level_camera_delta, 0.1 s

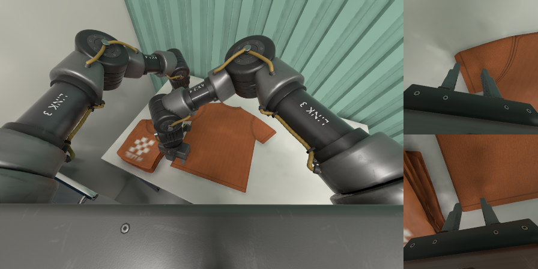R -103 587 243, -2 100 -5, 94 0 -33, 40. L -82 587 541, 6 99 16, 94 0 -33, 45. Base. Head 0 58. Camera 621, 0 85 53, 100 0 0

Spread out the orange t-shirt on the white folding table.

R501512499499501500500 L499511499501500500500 B500500500
